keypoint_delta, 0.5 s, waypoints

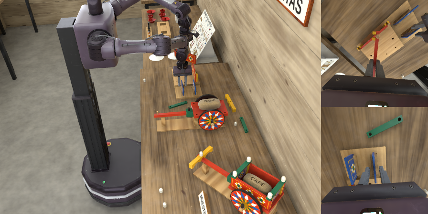R 79 1080 1590, 0 100 0, -100 0 -6, 28. L 108 969 1791, 0 100 0, -66 0 -75, 7. Base. Camera 1153, -3 62 78, 100 5 0

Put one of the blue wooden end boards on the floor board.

R499504500475500499528500502 L500500500503499505495499496 B500500500
